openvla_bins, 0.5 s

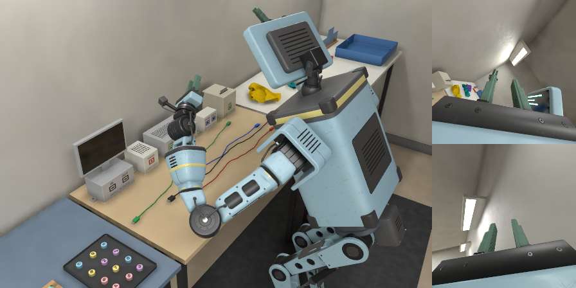R 190 -613 1926, -68 -60 -43, -28 -34 90, 32. L -76 -220 1465, 17 -82 55, 57 -37 -73, 32. Base. Camera 1076, 0 -84 -54

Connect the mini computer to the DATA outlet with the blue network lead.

74 118 150 82 149 178 74 117 136 200 130 152 72 74 128 128 128
